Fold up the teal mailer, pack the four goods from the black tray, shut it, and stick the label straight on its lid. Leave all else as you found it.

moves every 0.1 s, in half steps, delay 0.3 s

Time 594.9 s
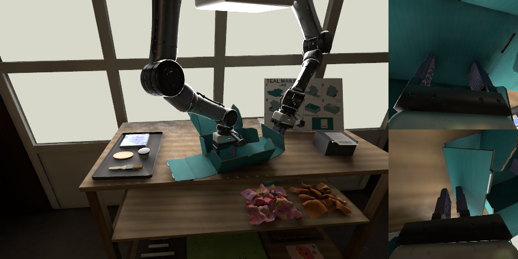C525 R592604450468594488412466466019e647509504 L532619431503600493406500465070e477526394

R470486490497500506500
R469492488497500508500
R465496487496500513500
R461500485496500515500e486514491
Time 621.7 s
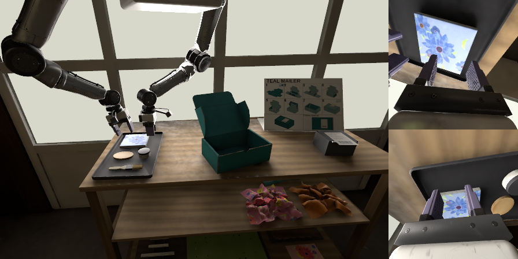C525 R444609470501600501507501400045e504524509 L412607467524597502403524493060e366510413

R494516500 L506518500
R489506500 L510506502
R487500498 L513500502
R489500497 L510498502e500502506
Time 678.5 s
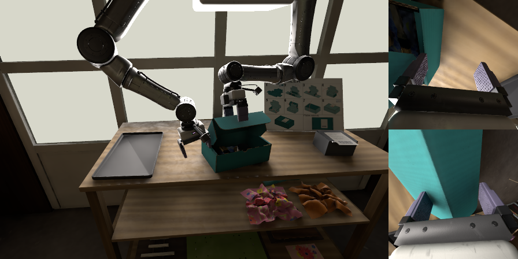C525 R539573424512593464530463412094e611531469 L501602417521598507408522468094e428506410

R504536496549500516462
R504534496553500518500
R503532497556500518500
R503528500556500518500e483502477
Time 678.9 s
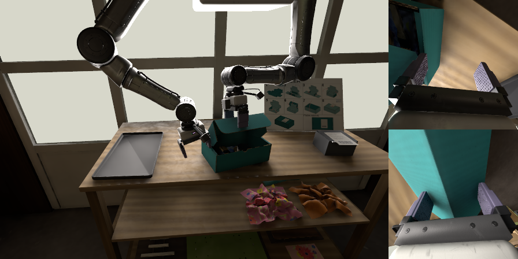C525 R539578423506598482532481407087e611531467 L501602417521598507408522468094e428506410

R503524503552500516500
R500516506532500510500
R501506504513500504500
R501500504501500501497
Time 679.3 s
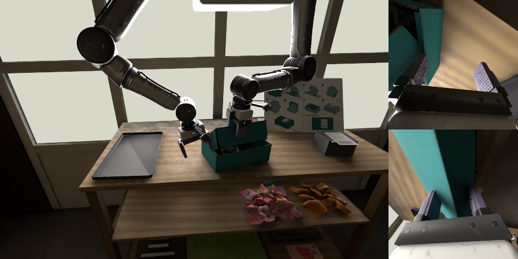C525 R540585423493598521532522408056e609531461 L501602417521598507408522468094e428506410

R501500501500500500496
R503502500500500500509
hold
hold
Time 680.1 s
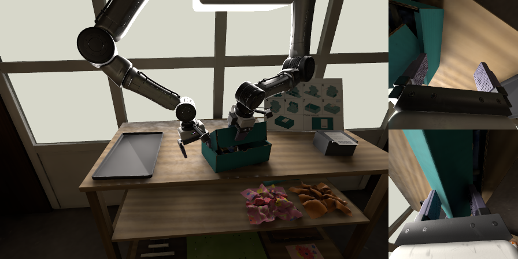C525 R539586423488593535530537412056e607531459 L501602417521598507408522468094e428506410

R504518496523500506509
R504524493528500509500e492500469
R504524496525500509511e498498460
R506524494520500506500e496496465
R506520494511500503518
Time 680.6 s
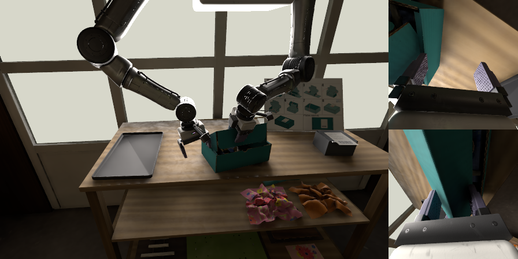C525 R540588423486590541529544415056e606531457 L501602417521598507408522468094e428506410

R506512489486500494500
R509504483462500487510
R512506478455500485500
R512508472459500487500
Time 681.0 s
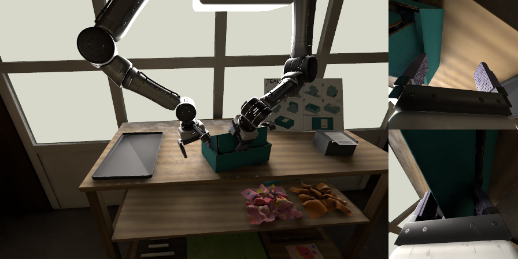C525 R540592421481582554527557422075e605530451 L501602417521598507408522468094e428506410

R513516470463500488500
R510520473468500490500
R510522479475500491500
R509522483480500494500e497502508
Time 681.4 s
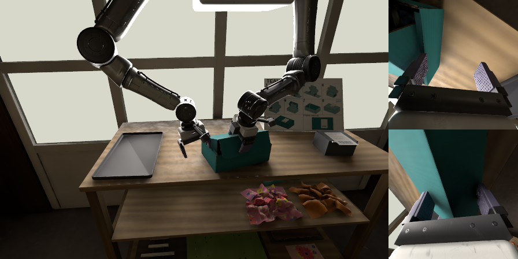C525 R542594417490595530531532410085e609530452 L501602417521598507408522468094e428506410

R506520489486500497500
R504520496492500497500
R504518496
R504516496
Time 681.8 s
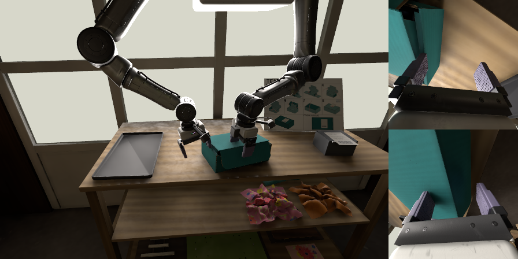C525 R543598413496599512532513406085e610530453 L501602417521598507408522468094e428506410

hold
hold
hold
L501510499
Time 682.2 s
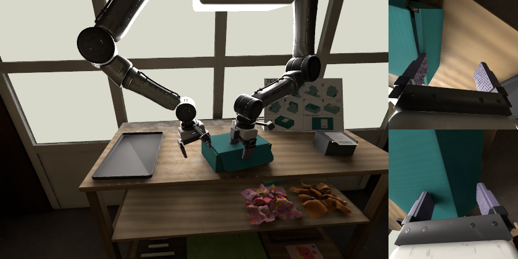C525 R543599412496599511532511406086e609530453 L501602417521598507408522468094e428506410

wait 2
R506500494489500497508
R504488493485500496500
R506472494482500493500
R503460500482500493500
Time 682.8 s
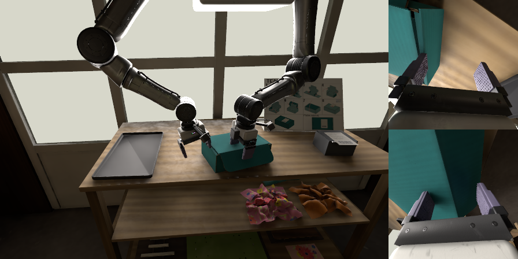C525 R543599412496599511532512406086e609530453 L501602417521598507408522468094e428506410

R501456504480498494500
R497458508480500494500
R496458513480500494500
R497460514482500493500e503502523
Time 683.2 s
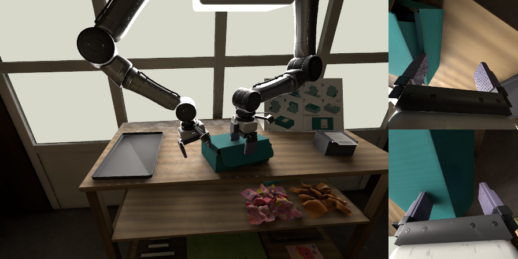C525 R544593412500600499532499405094e611530455 L501602417520598507408522468094e428506410

R497462517482500493500
R495462518480500494500
R494462523480500494500
R495466524482500493500
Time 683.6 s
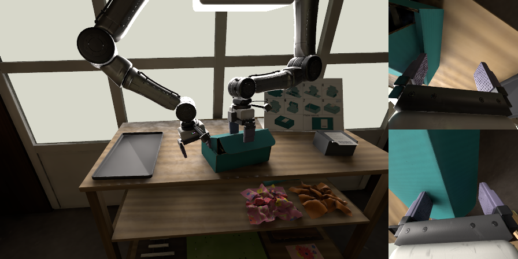C525 R543585414505599486532485407094e613530458 L501602417520598507408521468094e428506410

R495470521483500494500
R496476515487500496500
R498486510492500497500
hold
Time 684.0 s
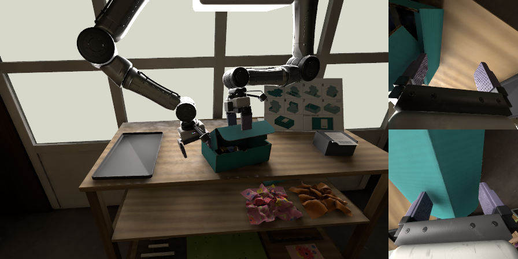C525 R541577419510596472531471410094e613531462 L501602417520598507408521468094e428506410

hold
hold
R503514497508500503500
R503526497518500505490
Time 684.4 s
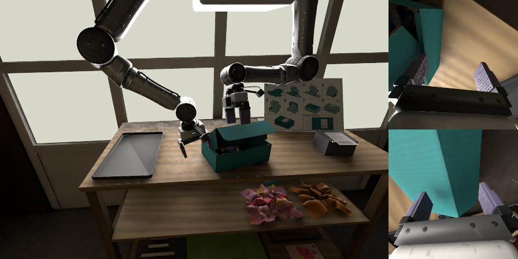C525 R540574420511594467530465411094e612531464 L501602417520598507408521468094e428506410

R503532494523500506500
R501530496523500509482
R504526499527500510500
R503520503534500512473
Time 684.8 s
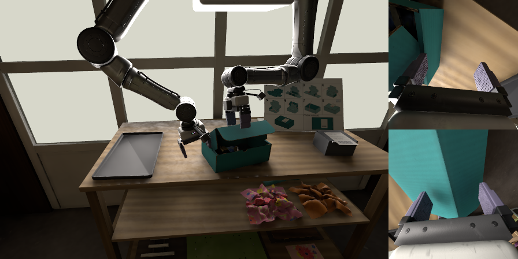C525 R541578420509596475531473409094e612531463 L501602417520598507408521468094e428506410

R500516506537500512500
R498514507537500512480e489500491
R498514510538500510500
R498514513539500512500
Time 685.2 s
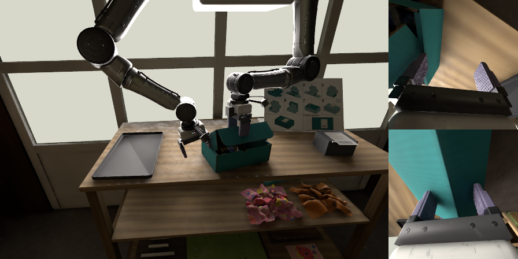C525 R541583420501600495532495406070e612531461 L501602417520598507408521468094e428506410

R498512513538500513500
R497508514535500513500
R500504511524500507500
R500502506
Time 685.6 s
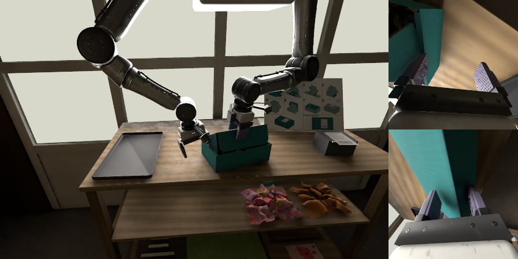C525 R540586422492597522531523408055e610531459 L501602417520598507408522468094e428506410

R501502504
hold
R503504503501500499497
R503512500511500503500
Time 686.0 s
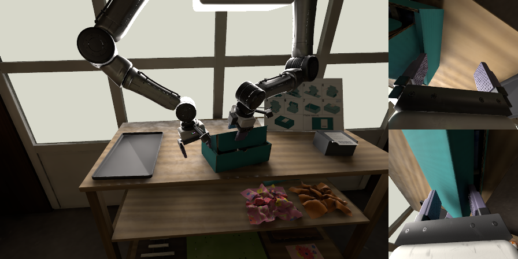C525 R540586423488593535530537412055e609531457 L501602417520598507408522468094e428506410

R503520497521500507500
R504524496525500509500
R503524497525500506513
R503522497523500506500
R504520496513500504529
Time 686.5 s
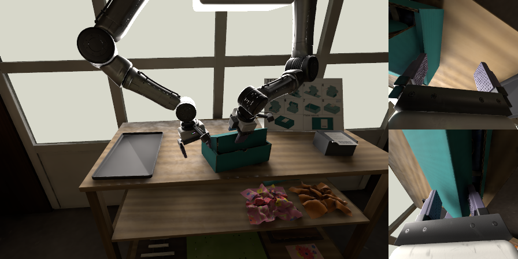C525 R540589422485589543528546416053e608531455 L501602417520598507408522468094e428506410

R506514492487500496500
R509506486462500487523
R512504478454500484500
R513506470458500485500
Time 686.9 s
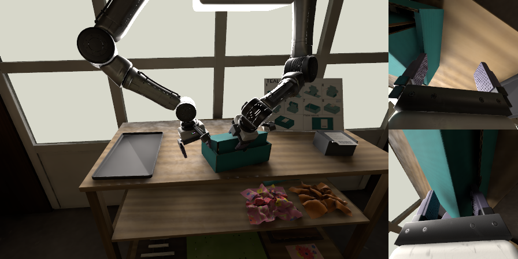C525 R540593421481583553526556422067e606530451 L501602417520598507408522468094e428506410

R510512470465500490500
R509518477470500490500
R509524480475500491500
R507524482479500493500
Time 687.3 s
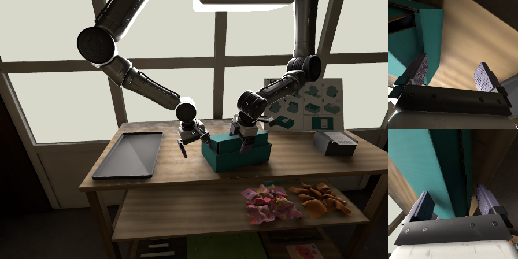C525 R542594416491596527531528409086e609530452 L501602417520598507408522468094e428506410

R507522487486500497500
R506518494492500497500
R504514499
R503510500
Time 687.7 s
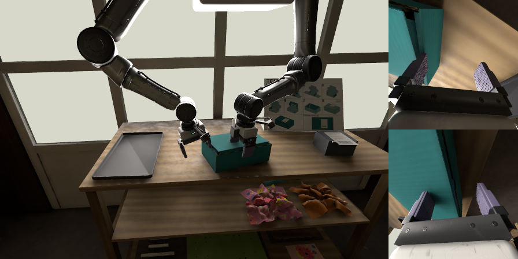C525 R543598413496599511532511406086e610530453 L501602417520598507408522468094e428506410

hold
R503504500
hold
hold
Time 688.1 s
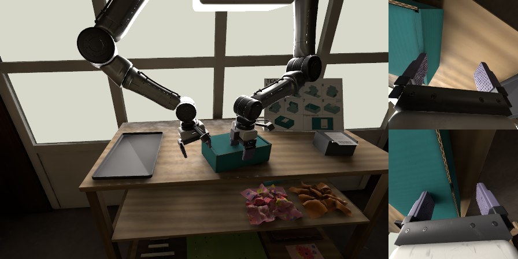C525 R543601412497600509532509406086e609530453 L501602417520598507408522468094e428506410

hold
R503488500 L501502499
R504466501500500500460 L501488499
R507430507501498501460e522498514 L501464499
R514410520506496506460e534496523 L503440497500502503460
R539428554520490514500e562490549 L504422485499506504460
R569462586531484523460e587480572 L512418466500512506460
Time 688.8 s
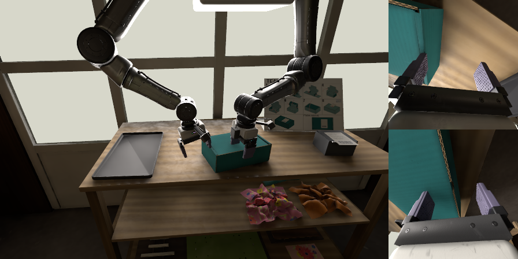C525 R544598412497600509532509406085e611530453 L501601417519598507407520468094e428506409

R590486607538480527460e602470588 L521440438500522508500e502486476
R589496612541480530468e606458584 L528470414500530511460e523500469
R589500612542478532500e615442564 L531490397498534513460e539508462
R589498609541478530500e620428543 L533496393498536513460e547508460
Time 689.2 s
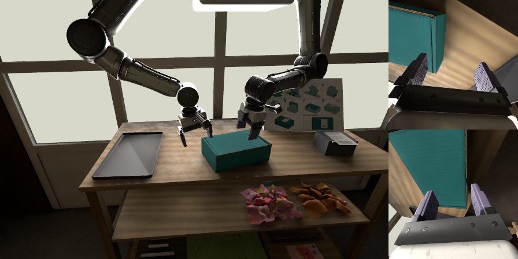C525 R551584422487597519537523410062e622528462 L502587414517598505406518472093e423501407

R590496607541478530500e613422536 L531498397500536511460e550510463
R588496607541480530500e599422530 L530498401500534511460e551510464
R585498602539480529500e582426524 L527498413500530511460
R578498589534482526500 L522500428498524510461
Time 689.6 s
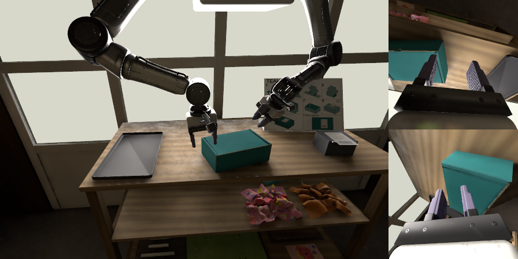C525 R569583445462583541541554427030e645517476 L508583395509600502401509494057e430502400

R557498567525486520500 L515500449498518507500
R535498542517490512500 L507500470499512504500
R515500519 L502500484
hold
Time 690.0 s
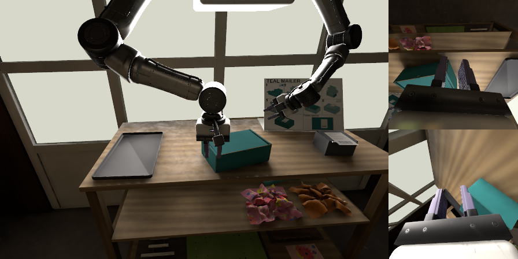C525 R586582466441561553536579450030e662502482 L514582377502600500401502516021e440503393

L500500500
hold
hold
hold
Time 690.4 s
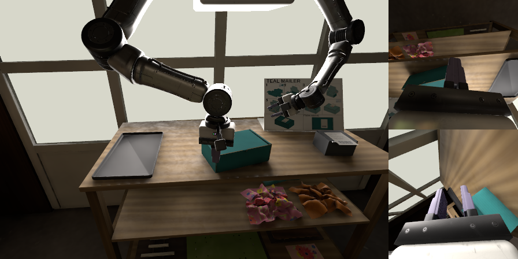C525 R591582471435553554533584457030e664499484 L515582373500600500402500521000e443503392

R499500501
R497500500
hold
R499500501
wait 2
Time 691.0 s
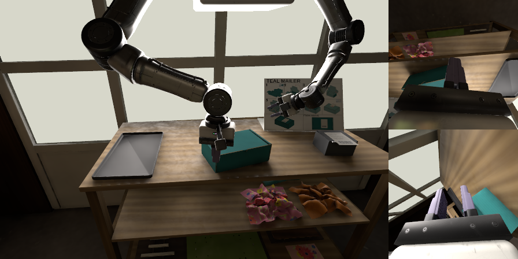C525 R590582471436553555533584457030e664499484 L515582373500600500402500521000e443503392

B500499498
B499497491
B499494482
B500491471
